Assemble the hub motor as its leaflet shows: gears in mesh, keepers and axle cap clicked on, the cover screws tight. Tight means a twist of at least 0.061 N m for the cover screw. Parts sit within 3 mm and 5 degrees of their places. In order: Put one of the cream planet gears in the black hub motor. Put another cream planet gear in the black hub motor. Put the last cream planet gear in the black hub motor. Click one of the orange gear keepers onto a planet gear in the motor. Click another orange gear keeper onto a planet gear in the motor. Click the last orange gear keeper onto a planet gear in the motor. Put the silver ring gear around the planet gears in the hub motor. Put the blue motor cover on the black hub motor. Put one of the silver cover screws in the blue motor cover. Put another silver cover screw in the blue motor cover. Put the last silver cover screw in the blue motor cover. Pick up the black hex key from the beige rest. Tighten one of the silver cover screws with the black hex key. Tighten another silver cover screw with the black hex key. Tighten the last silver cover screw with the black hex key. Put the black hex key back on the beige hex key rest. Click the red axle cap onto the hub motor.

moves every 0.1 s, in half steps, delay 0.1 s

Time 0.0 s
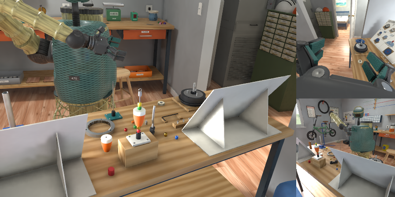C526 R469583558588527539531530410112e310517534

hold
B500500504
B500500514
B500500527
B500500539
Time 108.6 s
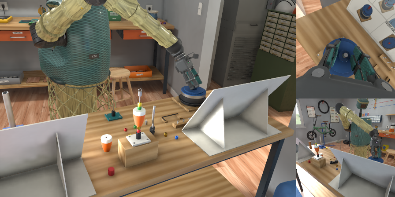C526 R565624555553580473455500411041e448514518

R498456500
R498450502
R500450500
R499456492500502502503
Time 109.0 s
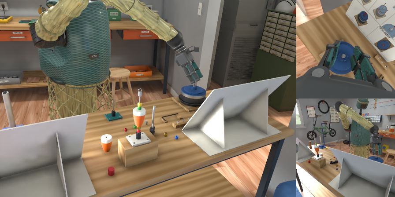C526 R565614555554580473455500411041e444510519

R492476479503508508500
R483498461507514511496
R475516438512522519500
R467524418516528525494
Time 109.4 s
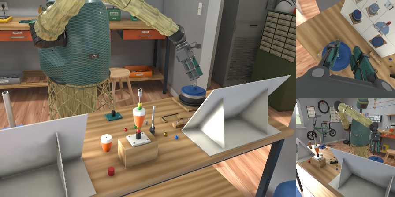C526 R562610549546584472448500415037e441508517

R462528407518532527500
R458530403520534526496
R458528401524534526500
R460528401526534524500
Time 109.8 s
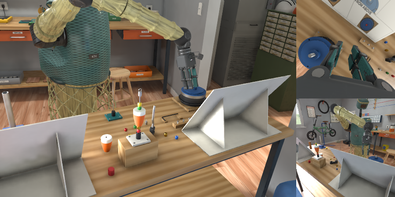C526 R553616529522595478429500430029e436515507

R462528405524534522497
R465528415524530518496
R470534430519524514500
R477544446515520511500
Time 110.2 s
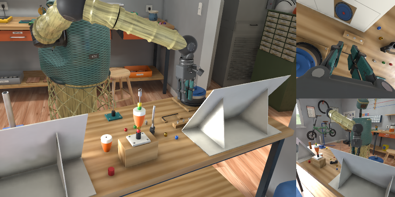C526 R545623509504600494414500449025e430526495

R487550469508512505500
R495548486504504502500
R498536496
R500522500
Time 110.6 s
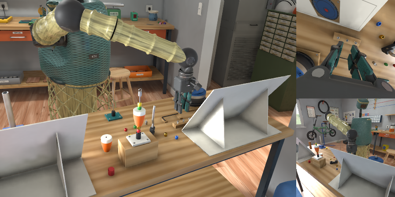C526 R542633503500600500411500455025e429535490

R500510502
hold
hold
R500512500500500500491
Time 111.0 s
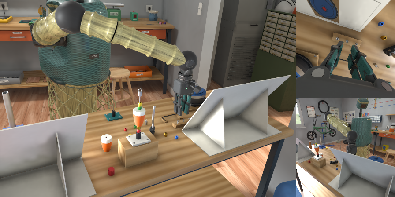C526 R542635503500600500411500455025e430537490

R502526500500500500489
R502528500
R502522500
R500516500
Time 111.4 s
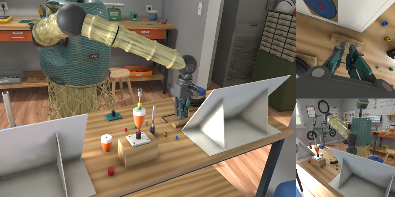C526 R542640503500600500411500455014e431539490

R500514500
R500508500
hold
R500500502500500500486
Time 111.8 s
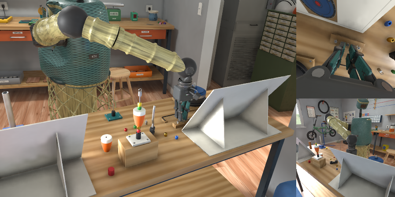C526 R542643503500600500411500455014e431541490

hold
hold
R500500500
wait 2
R500486500
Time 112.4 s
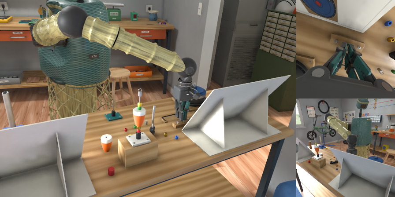C526 R542643503500600500411500455007e431541490

R500470500
R500458500
R500450502
R500434502
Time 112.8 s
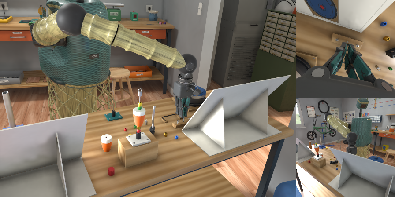C526 R542638503500600500411500455007e430538490

R500422504500500502500
R503424518500496502500
R505440538500492500500
R510462567498488500500
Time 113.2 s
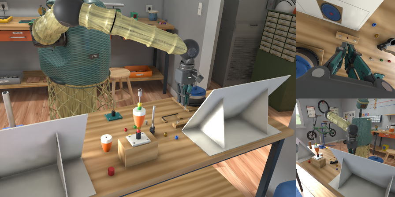C526 R543621505500600500411500454006e428530492

R514484595500482502500
R517498611500480502500
R517500615500478500500
R515500615500478500500
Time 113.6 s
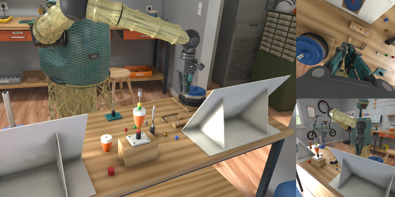C526 R546616524499600500418499443006e434526498

R513500615502478500500
R516500617502476500500
R515500613500478500500
R514500603500480500500
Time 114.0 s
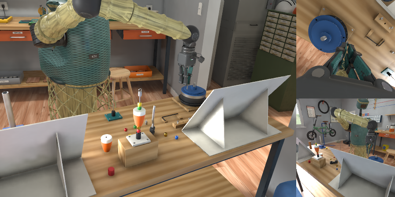C526 R550616549499600499429499430006e443524507

R511502589502482500500
R510506567502488500500
R506512550502492500500
R502516528500494500500
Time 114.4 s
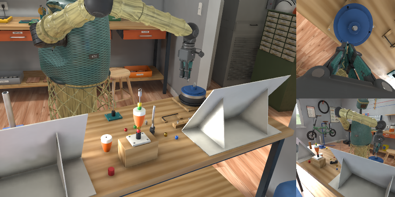C526 R553617569499600499439499421006e452525515

R501518510
R500512500
hold
hold
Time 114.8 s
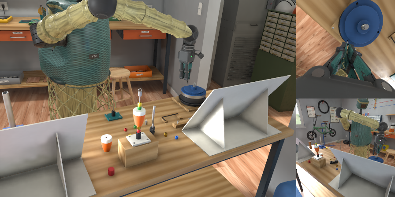C526 R554620572499600499441499419006e454526517

hold
hold
R500508500502500498500
R498516500
R498516500
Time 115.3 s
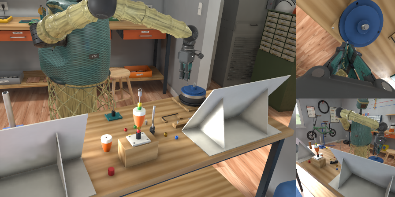C526 R554621572500600500441500419006e454527517

R500512500
R500508500
R500506500
hold
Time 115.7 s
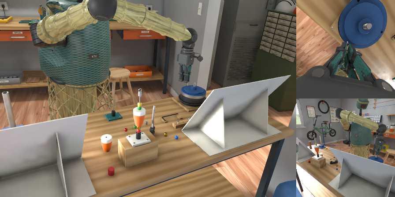C526 R553624572500600500441500419006e454528516

hold
hold
R500508500
R500516500
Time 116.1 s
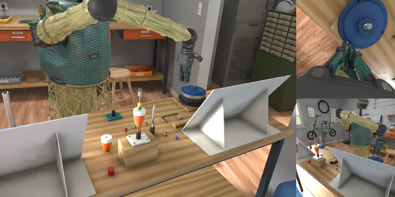C526 R553624572500600500441500419006e454528516

R500518502
R500516500
R500512500500502500500
R500508502500506500500
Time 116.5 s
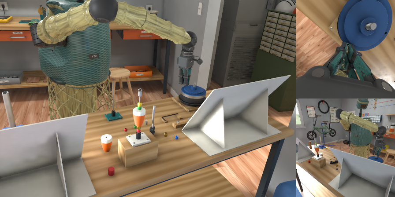C526 R553628572500600500441500420007e455530516

R500506504500518500500
R502506506500534500500
R507506507502550502500
R509506509502564502500
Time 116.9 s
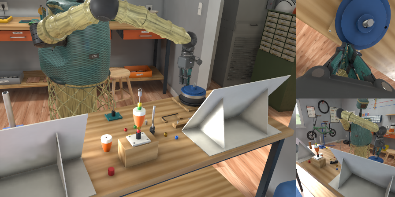C526 R554629573501600500426500432006e456529518

R509506507500566500500
R509506507500562500500
R508506505502552500500e508482525
R506506503502540500500
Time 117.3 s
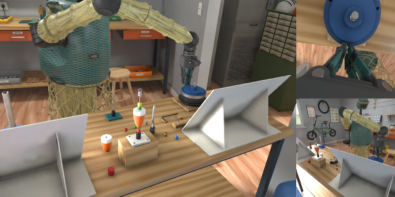C526 R556628574500600499405500469006e458524523

R504506502502528500500
R502506502502518500500
hold
hold
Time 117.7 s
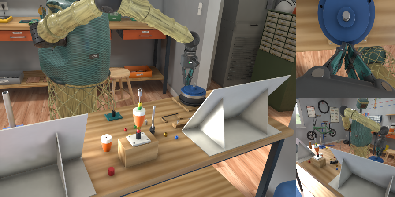C526 R557628574501600500400501492006e459522526

R500504502500500502514
R500502500500500502506
hold
hold
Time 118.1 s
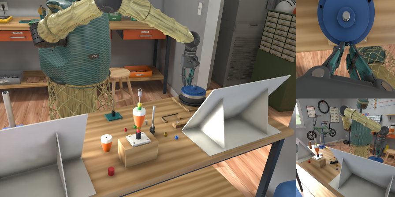C526 R558629574500600500400500492013e459522527

hold
hold
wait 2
R500484500
R500464500
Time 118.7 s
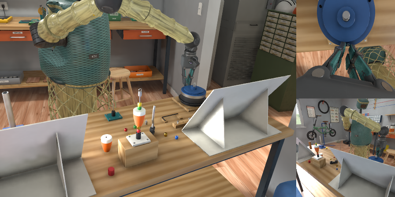C526 R558629574500600500400500492013e459522527

R498446500
R498436496
R498444480500498500500
R497460458500494500503
